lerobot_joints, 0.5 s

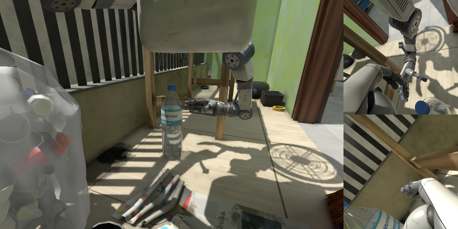R joints -34 12 37 29 149 -101 -63, 86 -306 216, 71 71 -1, 71 -71 0, 96, tips 15 -13 123, 21 105 124, 4 106 125, -13 107 121, -27 101 104. L joints 70 -18 -87 90 94 -70 -40, 153 -220 409, 0 1 -100, 80 60 1, 62, tips 15 -8 124, 24 -85 125, 6 -86 125, -10 -40 66, -22 -40 59. Torso joints 54. Camera -92 381 427, 36 -87 -33, -93 -38 -1
{"right_j1.pos": -34.4, "right_j2.pos": 12.4, "right_j3.pos": 37.4, "right_j4.pos": 29.1, "right_j5.pos": 148.6, "right_j6.pos": -101.0, "right_j7.pos": -62.9, "right_grip.pos": 100, "right_thumb_x.pos": 15.1, "right_thumb_y.pos": -12.6, "right_thumb_z.pos": 122.9, "right_index_x.pos": 21.4, "right_index_y.pos": 105.4, "right_index_z.pos": 124.0, "right_middle_x.pos": 3.8, "right_middle_y.pos": 106.2, "right_middle_z.pos": 125.4, "right_ring_x.pos": -12.8, "right_ring_y.pos": 107.0, "right_ring_z.pos": 121.4, "right_little_x.pos": -27.0, "right_little_y.pos": 101.2, "right_little_z.pos": 103.9, "left_j1.pos": 70.2, "left_j2.pos": -18.0, "left_j3.pos": -86.8, "left_j4.pos": 89.6, "left_j5.pos": 94.1, "left_j6.pos": -70.2, "left_j7.pos": -39.9, "left_grip.pos": 65, "left_thumb_x.pos": 15.3, "left_thumb_y.pos": -8.3, "left_thumb_z.pos": 124.3, "left_index_x.pos": 24.0, "left_index_y.pos": -85.1, "left_index_z.pos": 125.3, "left_middle_x.pos": 6.0, "left_middle_y.pos": -85.8, "left_middle_z.pos": 125.0, "left_ring_x.pos": -9.6, "left_ring_y.pos": -39.9, "left_ring_z.pos": 65.6, "left_little_x.pos": -21.7, "left_little_y.pos": -39.6, "left_little_z.pos": 59.3, "t1.pos": 54.1}

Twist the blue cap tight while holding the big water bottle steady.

{"right_j1.pos": -34.6, "right_j2.pos": 12.9, "right_j3.pos": 38.3, "right_j4.pos": 28.4, "right_j5.pos": 149.2, "right_j6.pos": -101.4, "right_j7.pos": -62.2, "right_grip.pos": 100, "right_thumb_x.pos": 15.1, "right_thumb_y.pos": -13.1, "right_thumb_z.pos": 122.4, "right_index_x.pos": 21.4, "right_index_y.pos": 105.4, "right_index_z.pos": 124.0, "right_middle_x.pos": 3.9, "right_middle_y.pos": 106.9, "right_middle_z.pos": 125.3, "right_ring_x.pos": -12.7, "right_ring_y.pos": 107.0, "right_ring_z.pos": 121.4, "right_little_x.pos": -27.9, "right_little_y.pos": 104.4, "right_little_z.pos": 101.8, "left_j1.pos": 70.1, "left_j2.pos": -18.0, "left_j3.pos": -86.8, "left_j4.pos": 89.5, "left_j5.pos": 94.0, "left_j6.pos": -70.2, "left_j7.pos": -40.0, "left_grip.pos": 65, "left_thumb_x.pos": 15.7, "left_thumb_y.pos": -8.3, "left_thumb_z.pos": 124.4, "left_index_x.pos": 23.9, "left_index_y.pos": -85.8, "left_index_z.pos": 125.2, "left_middle_x.pos": 6.0, "left_middle_y.pos": -85.6, "left_middle_z.pos": 124.9, "left_ring_x.pos": -9.6, "left_ring_y.pos": -40.0, "left_ring_z.pos": 65.5, "left_little_x.pos": -21.5, "left_little_y.pos": -39.6, "left_little_z.pos": 59.3, "t1.pos": 54.2}
